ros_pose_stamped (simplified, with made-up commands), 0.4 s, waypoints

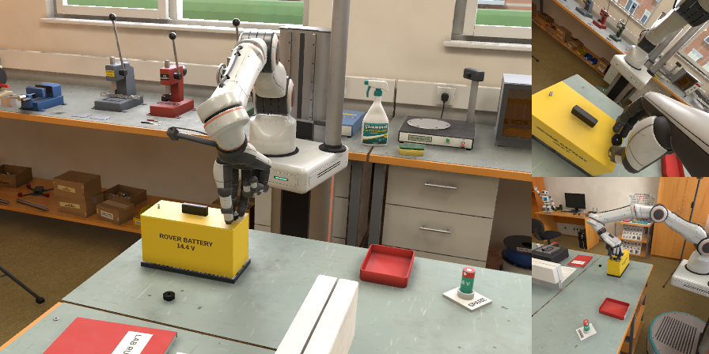R 604 217 158, 1 -2 -100, -97 -26 0, 28, tips 21 42 177, 34 91 178, 9 91 178, -14 57 92, -31 55 82. Base. Camera 1651 927 686, -81 -48 -33, -52 85 2
pose: {position: {x: 0.6036, y: 0.2169, z: 0.1578}, orientation: {x: 0.792, y: -0.610, z: 0.008, w: 0.005}}
gripper: {position: 0.0279}
thumb: {thumb_x: 0.0213, thumb_y: 0.0418, thumb_z: 0.1767}
index: {index_x: 0.0336, index_y: 0.0909, index_z: 0.1778}
middle: {middle_x: 0.0091, middle_y: 0.0911, middle_z: 0.1781}
ring: {ring_x: -0.0138, ring_y: 0.0572, ring_z: 0.0922}
little: {little_x: -0.0306, little_y: 0.0546, little_z: 0.0815}
base: {forward: 0.0000, left: 0.0000, turn_left: 0.000}

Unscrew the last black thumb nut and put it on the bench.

pose: {position: {x: 0.6039, y: 0.2154, z: 0.1568}, orientation: {x: 0.642, y: -0.767, z: 0.001, w: 0.001}}
gripper: {position: 0.0287}
thumb: {thumb_x: 0.0210, thumb_y: 0.0422, thumb_z: 0.1766}
index: {index_x: 0.0336, index_y: 0.0911, index_z: 0.1778}
middle: {middle_x: 0.0091, middle_y: 0.0914, middle_z: 0.1781}
ring: {ring_x: -0.0138, ring_y: 0.0572, ring_z: 0.0941}
little: {little_x: -0.0302, little_y: 0.0555, little_z: 0.0845}
base: {forward: 0.0000, left: -0.0001, turn_left: -0.001}
